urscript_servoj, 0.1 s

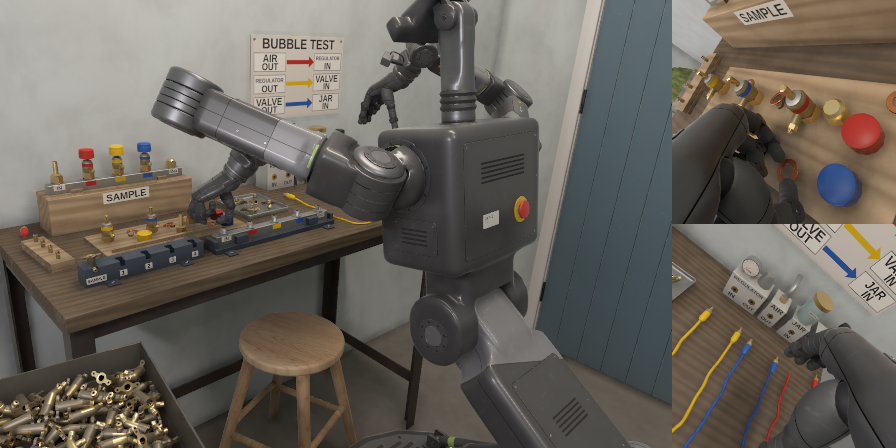R joints 119 58 -71 122 -97 98 -119, 452 -223 235, 0 0 -100, 100 0 0, 96, tips 15 -12 123, 21 106 124, 4 106 125, -13 107 122, -28 104 102. L joints 124 35 -125 108 71 -85 126, 535 231 18, -1 0 -100, -59 -81 1, 9, tips 18 -30 107, 18 -63 109, 6 -44 65, -10 -41 59, -21 -41 53. Torso joints 168. Base. Camera -509 857 479, 67 -66 -35, -69 -73 6
servoj([2.0815, 1.0155, -1.2429, 2.1213, -1.6849, 1.7030, -2.0702]) # right
rq_move(0) # right
set_thumb([0.015, -0.012, 0.123]) # right
set_index([0.021, 0.106, 0.124]) # right
set_middle([0.004, 0.106, 0.125]) # right
set_ring([-0.013, 0.107, 0.122]) # right
set_little([-0.028, 0.104, 0.102]) # right
servoj([2.1657, 0.6073, -2.1777, 1.8823, 1.2469, -1.4904, 2.2068]) # left
rq_move(232) # left
set_thumb([0.018, -0.030, 0.107]) # left
set_index([0.018, -0.063, 0.109]) # left
set_middle([0.006, -0.044, 0.065]) # left
set_ring([-0.010, -0.041, 0.059]) # left
set_little([-0.021, -0.041, 0.053]) # left
set_torso([0.168])
set_base([0.000, 0.000, 0.0000])

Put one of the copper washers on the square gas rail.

servoj([2.2193, 0.5952, -2.1664, 1.9200, 1.2948, -1.5135, 2.2067]) # left
rq_move(255) # left
set_thumb([0.018, -0.033, 0.105]) # left
set_index([0.019, -0.058, 0.106]) # left
set_middle([0.006, -0.044, 0.064]) # left
set_ring([-0.010, -0.042, 0.058]) # left
set_little([-0.021, -0.041, 0.052]) # left
set_base([0.000, 0.000, 0.0002])
